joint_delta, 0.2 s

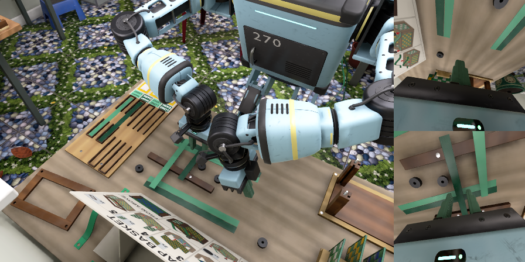R joints 104 28 -96 105 76 -82 79, 447 -89 42, -1 0 -100, 1 -100 0, 32. L joints 120 12 -109 80 89 -94 -17, 532 116 104, -3 39 -92, -100 -8 0, 0. Torso joints 404. Base. Camera 881 183 758, -53 -34 -78, -54 84 0

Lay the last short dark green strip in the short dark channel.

R496496498496493504501500 L500500500500500500500501 B500500500
